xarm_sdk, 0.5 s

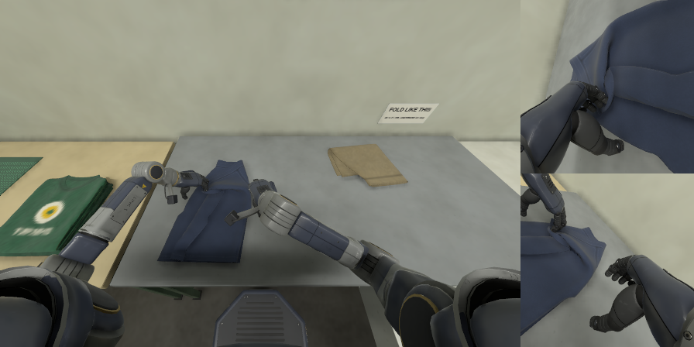R 417 14 977, 16 4 -99, 95 26 17, 75, tips 15 2 124, 21 91 125, 4 92 125, -13 92 122, -27 91 109. L 524 280 871, 8 18 -98, -57 81 10, 69, tips 15 -6 125, 21 -90 126, 4 -91 125, -13 -89 122, -27 -90 109. Base. Head 0 50. Camera 111 2 1493, 64 0 -77, 0 -100 0
right.set_servo_cartesian([416.6, 13.6, 977.5, 170.2, 0.0, 105.5])
right.set_gripper_position(660)
right.move_thumb(14.8, 2.0, 124.1)
right.move_index(21.4, 91.5, 125.4)
right.move_middle(3.7, 91.7, 124.9)
right.move_ring(-12.7, 91.8, 121.9)
right.move_little(-27.0, 90.9, 108.5)
left.set_servo_cartesian([523.5, 280.1, 871.4, 174.0, 9.4, -145.8])
left.set_gripper_position(614)
left.move_thumb(14.9, -6.1, 125.2)
left.move_index(20.8, -90.1, 125.8)
left.move_middle(4.1, -90.8, 125.2)
left.move_ring(-12.7, -88.5, 122.0)
left.move_little(-27.2, -90.0, 108.7)
base.move(0.0, 0.0, 0.0)
head.move(0.1, 49.8)

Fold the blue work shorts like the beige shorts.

right.set_servo_cartesian([416.6, 13.4, 977.4, 170.2, 0.0, 105.5])
right.set_gripper_position(661)
right.move_thumb(14.8, 1.7, 124.1)
right.move_index(21.3, 91.0, 125.4)
right.move_middle(3.7, 91.9, 124.9)
right.move_ring(-12.7, 92.0, 121.8)
right.move_little(-27.5, 93.4, 107.8)
left.set_servo_cartesian([527.9, 275.7, 865.0, 181.3, 8.4, -146.3])
left.set_gripper_position(502)
left.move_thumb(15.0, -11.3, 124.3)
left.move_index(20.7, -81.2, 125.1)
left.move_middle(4.2, -81.2, 125.2)
left.move_ring(-12.6, -80.7, 122.0)
left.move_little(-27.1, -84.3, 109.7)
base.move(0.0, 0.1, 0.0)
